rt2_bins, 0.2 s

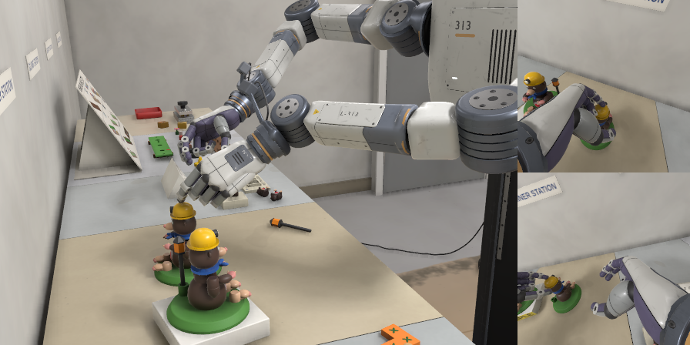R 514 -388 156, 49 59 -64, 77 -64 0, 54, tips 15 12 124, 24 81 125, 7 82 125, -10 40 66, -22 39 60. L 623 -240 143, 20 -68 -70, -96 -26 -1, 32, tips 15 -15 125, 16 -79 125, 6 -44 74, -10 -40 66, -22 -39 60. Base. Camera 1062 562 470, -56 -77 -31, -80 60 -4

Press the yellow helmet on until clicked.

0 128 128 128 128 128 128 110 128 128 128 128 128 128 128 128 128 128 128 128 128 128 128 128 129 127 128 128 128 172 128 128 128 127 129 128 128 128 128 128 128 128 128 128 128 128 128 128
